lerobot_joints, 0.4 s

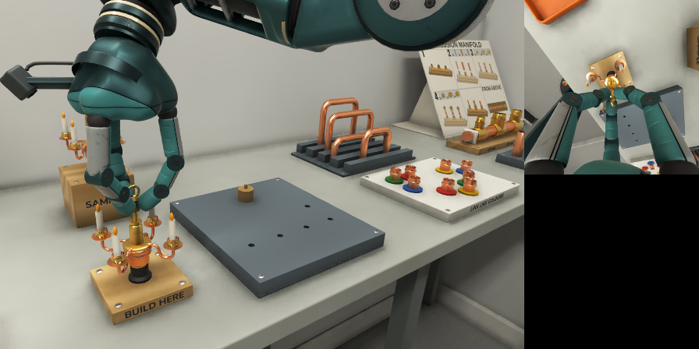R joints -11 32 70 41 -107 88, 517 153 105, 0 0 -100, 39 -92 0, 7, tips 0 -11 151, 11 6 152, -11 6 152. Torso joints 825. Camera 164 362 286, 60 -72 -36, -76 -65 4
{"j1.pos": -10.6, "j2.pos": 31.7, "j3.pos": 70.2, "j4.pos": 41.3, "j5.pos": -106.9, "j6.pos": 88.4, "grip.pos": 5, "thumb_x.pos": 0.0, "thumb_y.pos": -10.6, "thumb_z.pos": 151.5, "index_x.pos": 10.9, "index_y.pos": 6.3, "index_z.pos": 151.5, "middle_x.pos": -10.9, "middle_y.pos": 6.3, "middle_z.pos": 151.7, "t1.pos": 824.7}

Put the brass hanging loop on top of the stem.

{"j1.pos": -10.6, "j2.pos": 31.6, "j3.pos": 69.2, "j4.pos": 41.1, "j5.pos": -106.0, "j6.pos": 87.6, "grip.pos": 0, "thumb_x.pos": 0.0, "thumb_y.pos": -0.3, "thumb_z.pos": 145.9, "index_x.pos": -4.4, "index_y.pos": -2.3, "index_z.pos": 142.4, "middle_x.pos": 3.5, "middle_y.pos": -1.6, "middle_z.pos": 142.8, "t1.pos": 824.7}
